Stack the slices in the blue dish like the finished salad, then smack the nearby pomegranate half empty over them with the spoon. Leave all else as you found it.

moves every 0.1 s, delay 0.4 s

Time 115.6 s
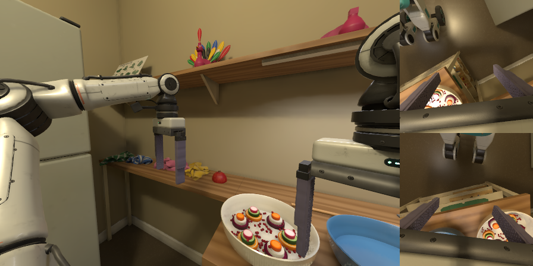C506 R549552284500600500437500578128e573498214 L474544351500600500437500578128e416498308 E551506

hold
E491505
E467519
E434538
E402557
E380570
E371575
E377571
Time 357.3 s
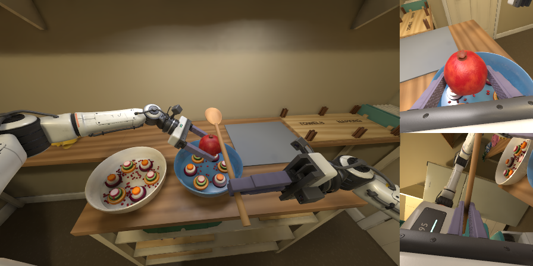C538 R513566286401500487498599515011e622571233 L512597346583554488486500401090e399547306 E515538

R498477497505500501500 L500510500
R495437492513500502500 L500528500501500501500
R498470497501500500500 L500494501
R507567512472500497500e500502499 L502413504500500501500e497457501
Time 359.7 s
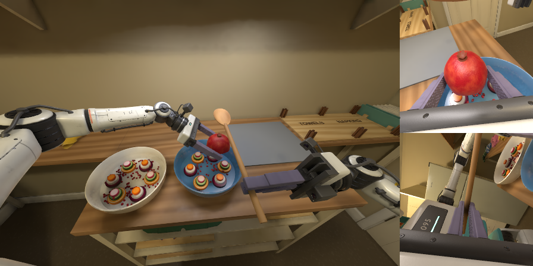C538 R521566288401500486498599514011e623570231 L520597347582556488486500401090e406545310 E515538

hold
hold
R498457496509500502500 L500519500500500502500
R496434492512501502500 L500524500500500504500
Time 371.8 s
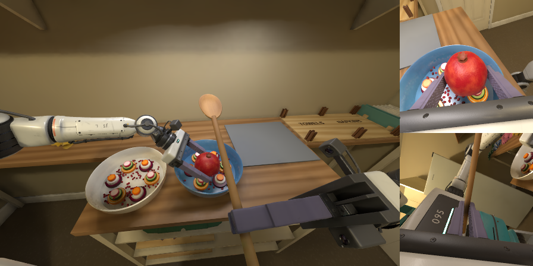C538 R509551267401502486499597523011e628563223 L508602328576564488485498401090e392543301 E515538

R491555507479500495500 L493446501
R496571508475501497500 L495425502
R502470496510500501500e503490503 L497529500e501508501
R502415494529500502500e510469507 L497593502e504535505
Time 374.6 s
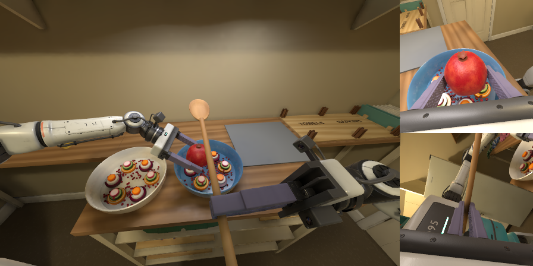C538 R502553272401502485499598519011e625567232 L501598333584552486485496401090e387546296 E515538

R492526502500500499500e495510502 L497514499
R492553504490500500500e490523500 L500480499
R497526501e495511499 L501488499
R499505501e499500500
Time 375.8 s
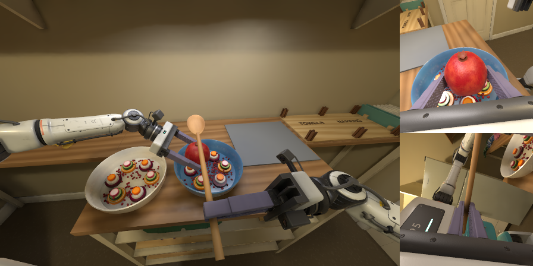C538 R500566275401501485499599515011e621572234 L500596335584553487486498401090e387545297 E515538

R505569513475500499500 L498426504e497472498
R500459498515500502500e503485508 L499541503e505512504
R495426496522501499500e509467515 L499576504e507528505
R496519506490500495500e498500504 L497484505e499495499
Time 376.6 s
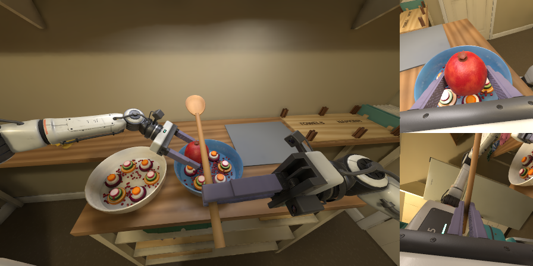C538 R499554277401501486499598518011e623567237 L499597337584553486486497401090e388546297 E515538

R495580513471500495500e489525498 L498421504e497471498
R502546507484500499500e493516499 L501452503
R509432496523500503500e508477505 L503569503
R505429497526500501500e509474506 L499590504
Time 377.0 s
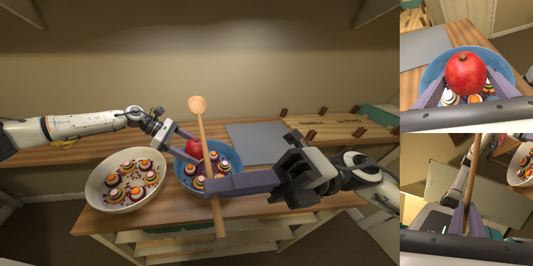C538 R500551279401501486498598520011e622568238 L499599339583554486485497401090e389545298 E515538

R496516502503500499500e497506500 L497524500
R495553504491500500500e492522497 L500482499
R498531501494500500500e495513498 L501487499
Re499502499 L499499500
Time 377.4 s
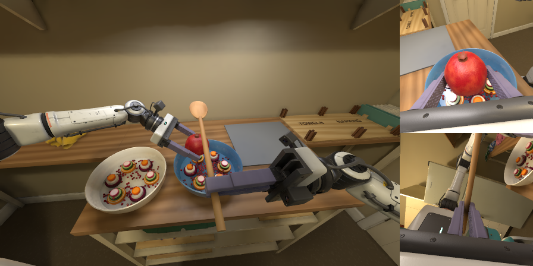C538 R501552281401501486498598521011e620569239 L499599342583554486485498401090e390544299 E515538

R499500500500500499500
hold
R500500499501500501500
R499490499503500501500 L500504500
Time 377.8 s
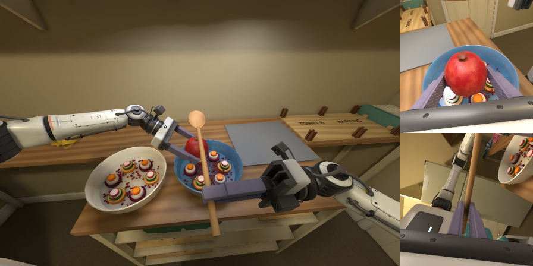C538 R500566283401501486499599514011e619573239 L499596342583554488486499401090e389545299 E515538

R495454494510499502500e504482510 L500521500501500502500
R494443492510499501500 L500518500501500504500
R502524506485500498500 L500448503
R510593517465501497500 L500396505
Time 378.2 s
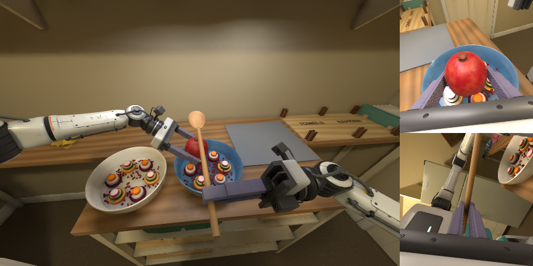C538 R500565282401501486499599515011e619573238 L499597342583554487486499401090e390546299 E515538

R507520506493500501500 L502479504e502489503
R499422495526501502500 L504580504e510529507
R497476502506501497500 L500529505
R502580514471500494500 L500422504
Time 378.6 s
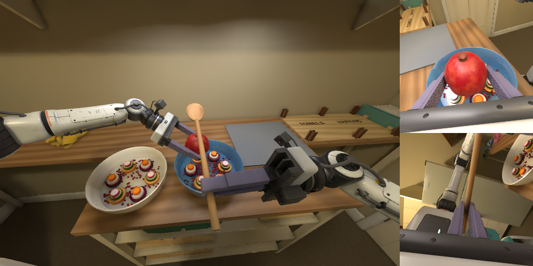C538 R500565284401501486500600505012e620568241 L499585343582556488486499401090e390543300 E515538

R508538507486500499500 L503459503
R508427494524500504500e509474506 L505574502e510527507
R501455500513501500500 L502550505
R496567512476500495500 L500436505
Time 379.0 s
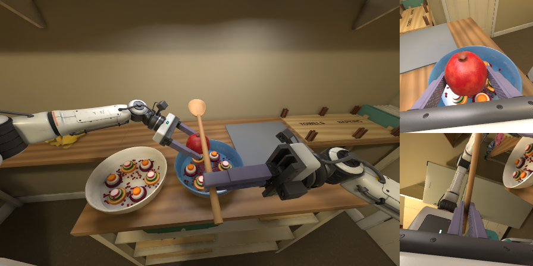C538 R500563285401501486500600508011e620569241 L500588345582556488486499401090e393544300 E515538

R504555508480500498500 L503442503
R513443495519500503500 L505557501e509519506
R509426496527501502500 L502592502e509537505
R497507501505500499500 L498532500500500499500
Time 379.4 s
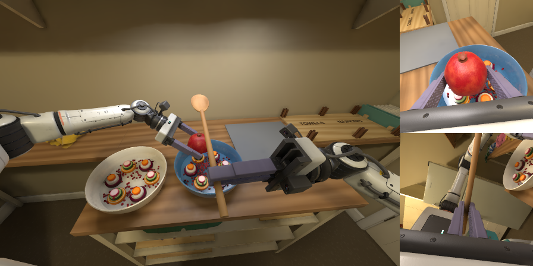C538 R502560287401501486499599511011e621567241 L501590347582556488486498401090e395545302 E515538

R494552505491500499500 L500484499
R497534502 L501485499
hold
R499501500500500499500
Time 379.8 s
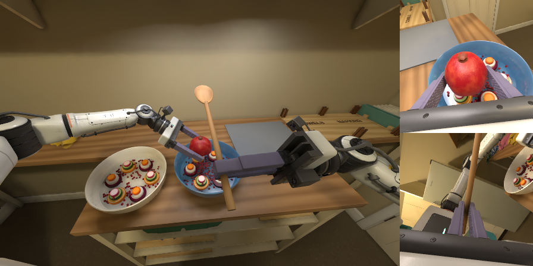C538 R505553287401501486498597523011e621567241 L502602348582556487486498401090e397547303 E515538

hold
R501500500501500500500 L500500500
hold
R499493499502500500500 L500503500
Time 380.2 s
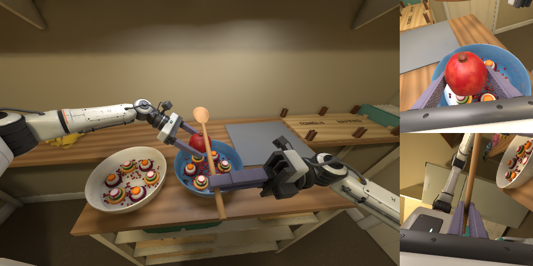C538 R503566289401500486498599515011e618573241 L502596348581557488486499401090e396544304 E515538

R496458494508500501500 L500519500500500502500
R494438492511500502500 L500522500501500504500
R502514503488500498500e500499500 L501457502
R511594515465500496500e493525490 L502394504
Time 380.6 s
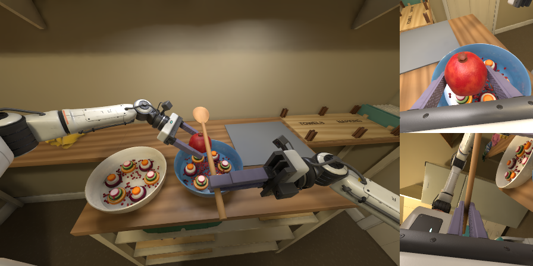C538 R503565289401501486499599516011e618572241 L502597348581557488486499401090e396545304 E515538

R511528506490500501500e499509494 L504469503
R503424492525500503500 L506577502
R500476500506500498500 L503528502
R503578511472500494500 L503423503e500466499
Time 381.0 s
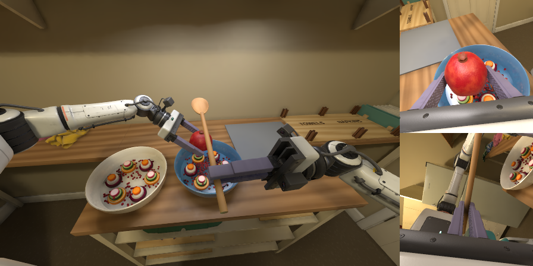C538 R503564289401501486500600507011e620568243 L503587349580560489486500401090e397543304 E515538

R510527503490500499500 L506469502
R511424492525500503500 L507576500
R502477501506501499500 L503530502
R497578510472500495500e492520498 L503425502e499466500
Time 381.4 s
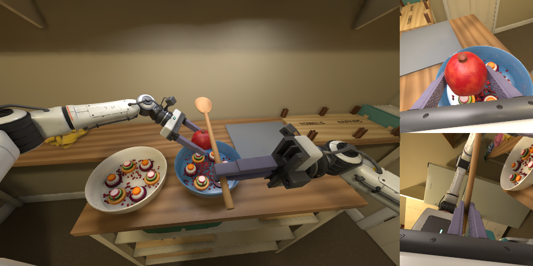C538 R506563290401501485500600508011e620568241 L505587350580559488486499401090e399543305 E515538

R509527502490500500500e499505497 L506470501e503482502
R517421492527500504500e513473498 L508582499e512535505
R506450496521500501500e508482499 L501578500
R493535503498500499500e495512499 L498508499
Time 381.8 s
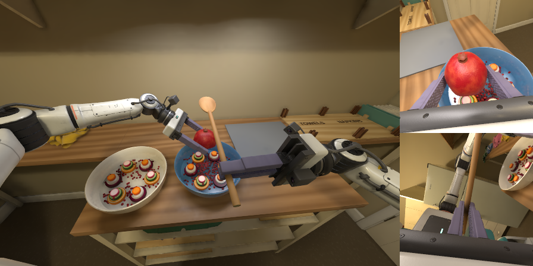C538 R508563291401501486500600507011e621568240 L507587351580559488486499401090e401543306 E515538

R494551503491500500500 L500479499
R499521500495500500500 L501492499
R499503500
R499500500
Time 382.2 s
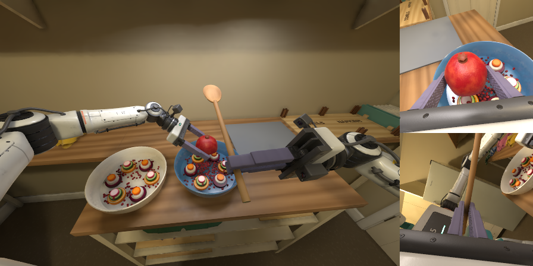C538 R511556291401501486498598522011e622566240 L509601352580559488486500401090e403546307 E515538

hold
R500500500501500500500
R499490499503500500500 L500504500
R495453495509501501500 L500521500501500502500
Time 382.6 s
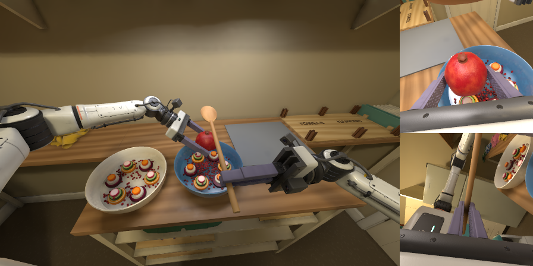C538 R510566292401500486498599515011e619571240 L508597352579560488486500401090e402543307 E515538

R494444494509501501500 L500516500501500503500
R503528504484500498500 L502444501
R513590512467500497500 L504399502
R511507500497500502500 L505492500e504493502
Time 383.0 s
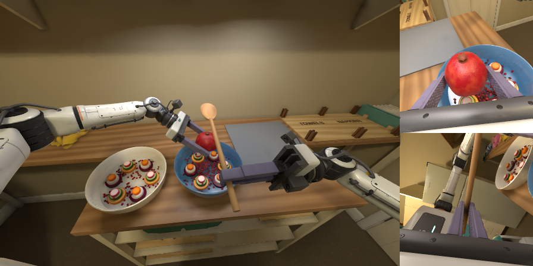C538 R509561292401501486498598518011e619570240 L508598352579560488486500401090e402544308 E515538

R503426491524501502500 L507576498e507532504
R501499500498501497500e505491498 L504506499e502503501
R506578508472500495500 L504422500
R512504497498500500500 L506492498
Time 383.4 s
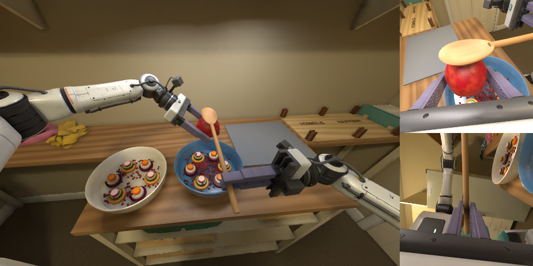C538 R511571293401498486498600501016e618572240 L509579353577563490486501401090e402536308 E515538

R509426490524500502500 L508577497
R501499500498500497500 L503508499499500498500e502504501
R499578506472500496500 L503423499e499461498
R510503495499500501500 L506493497e504493502
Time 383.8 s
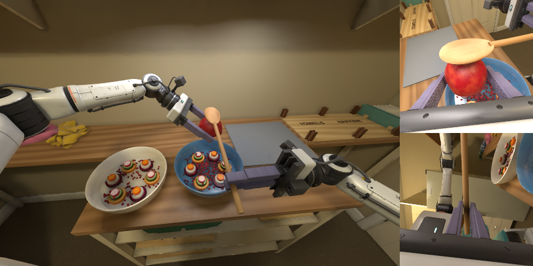C538 R513571293401499487499600500017e619571239 L512579353577563490486501401090e404535309 E515538

R515418490528500503500 L507589496e509542505
R503466497516500500500 L500566498
R493543503495500499500 L498498499
R496547502491500500500 L500481498
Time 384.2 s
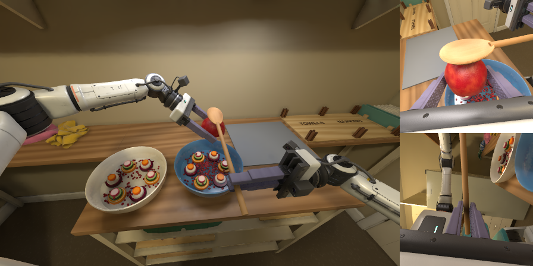C538 R515571292401499486499600500017e620571238 L514578352577563490486501401090e405534309 E515538

R499517500
L499502500
R499500500501500499500
R499490499503500500500 L501504500
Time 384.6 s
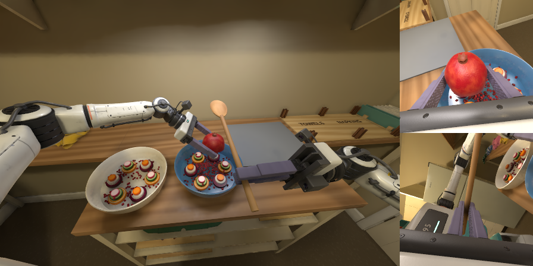C538 R517565291401500487498599516011e622569236 L515597351577562489486501401090e407543310 E515538

R495453495510500501500 L500521500500500502500
R494444493509500501500 L500517500
R503528503483500498500 L502445500
R513590510467500497500e495522493 L504400498500500501500e498451497
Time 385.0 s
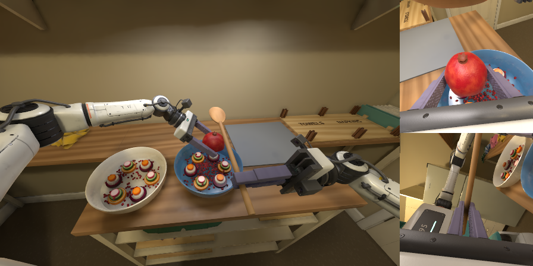C538 R516566291401501487499599515011e621570235 L515597351577563489486500401090e407542310 E515538

R511507497497500502500 L505491496e503490501
R503425487524501502500e508485496 L506575495e506535504
R499498497498500496500e504493496 L502505497e499505500
R504579506472500494500 L502422497e496465496
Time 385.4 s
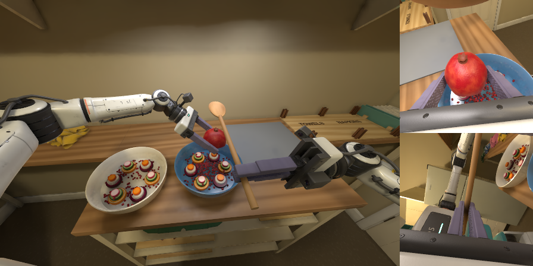C538 R517566291401501486500600504012e623567236 L516585351577563490486500401090e408540310 E515538

R511505495498500501500 L505493495e501493500
R509425487524500503500 L507577494e505534504
R499498497499500497500 L502507496e499505500
R497578503473500495500 L501422496e496465496
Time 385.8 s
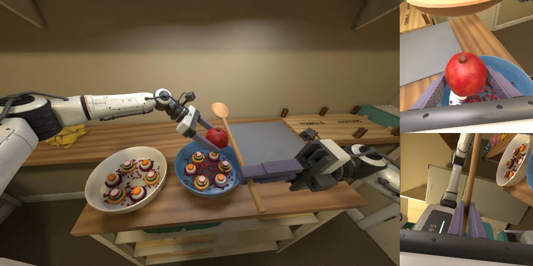C538 R519566290401501487501600504012e624567234 L518584350577563489486500401090e409539310 E515538

R509504492498500501500 L504493495e501493500
R515418487528501504500e507488492 L506589494e506543504
R502466495516500500500e505488496 L500565497e501534502
R492543503495500498500e497504502 L498497499e497499499
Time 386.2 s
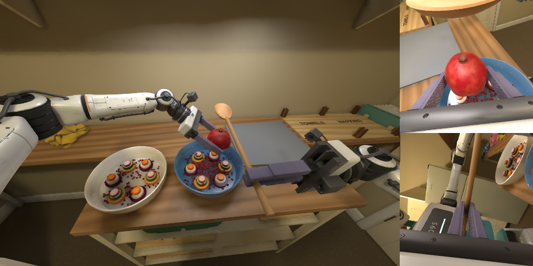C538 R521566288401501486501600504012e626565231 L520584348577563489486500401090e409538310 E515538

R495545502492500500500e495512502 L499480499e498488499
R498516500
hold
R499499500
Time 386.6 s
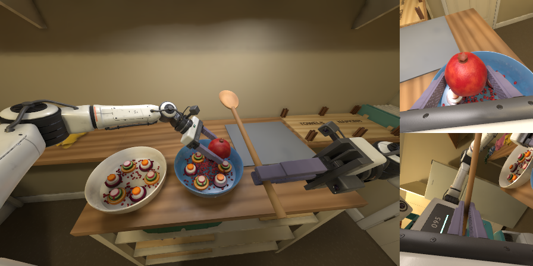C538 R523558286401501487499598520011e626565229 L521600346577563489486500401090e410543311 E515538

hold
hold
R499493499502500500500 L500503500
R495458495509501501500 L500518500499500497500
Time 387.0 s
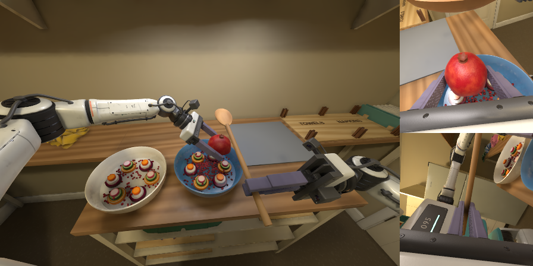C538 R522565287401500487498599515011e625568230 L520596346576564489486500401090e409540311 E515538

R493439492511502502500 L501521499498500495500
R500514501487501498500 L501456499
R509594510465500496500 L502393498e494449496
R508528498490500501500 L503469495e499479499
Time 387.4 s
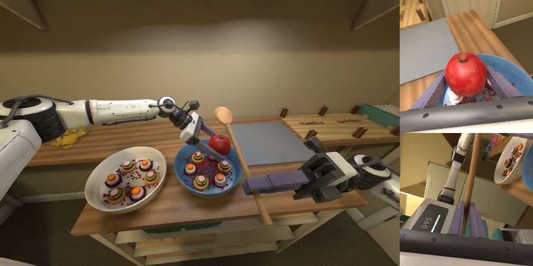C538 R521562287401500487498598518011e625567230 L520598346576564489485500401090e409540311 E515538

R501423484525501503500e512474492 L504578493e505536502
R497473491507501498500 L500532494e498517500
R500579504472500494500 L499422495e493465495
R507538498486500499500 L502458494e497478498
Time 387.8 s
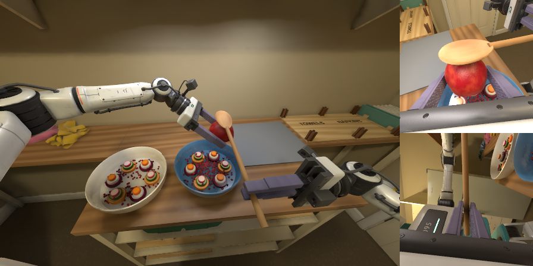C538 R522572287401498488499600499018e624569229 L521577346578561489486500401090e407534310 E515538

R507426485524500503500 L504574493e505534503
R499455490513500499500e509475495 L500550494e500525501
R493568502476500495500e494519501 L498434495499499499500e493468495
R501556499481500499500e494522498 L500442494e495468496
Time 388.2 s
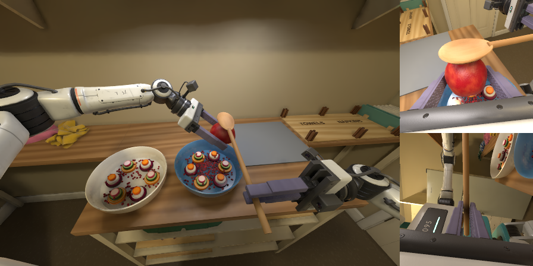C538 R522572285401499489500600498019e626567227 L522577344578561489486500401090e406534310 E515538

R509443486519499504500 L502557492e502524503
R506425489527500502500 L499592495e503548503
R495507498505500499500 L497531497e499516500
R494552504491500499500 L499483499
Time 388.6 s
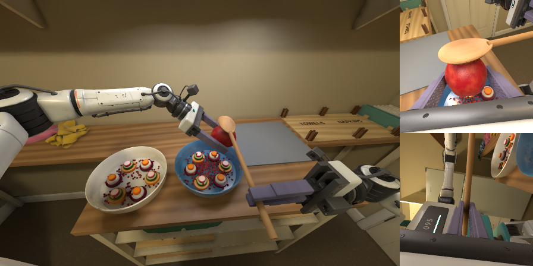C538 R522571282401500489500600499018e627565225 L522577341579561489487499401090e406535309 E515538

R498534502 L501485499
hold
hold
hold
